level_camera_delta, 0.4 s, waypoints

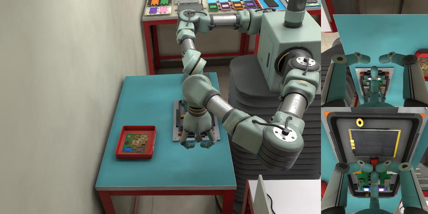R 78 802 950, 0 100 0, 85 0 -53, 8, tips 0 -13 131, 10 6 131, -10 6 131. L 64 731 707, 0 100 0, -89 0 -45, 22, tips 0 20 132, 16 -10 133, -16 -10 133. Base. Camera 825, -5 62 78, 100 9 0

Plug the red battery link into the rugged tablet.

R500513501500500499492t500504499i495497497m505497497 L500500500500500500501t500500499i501500500m500500500 B500500500
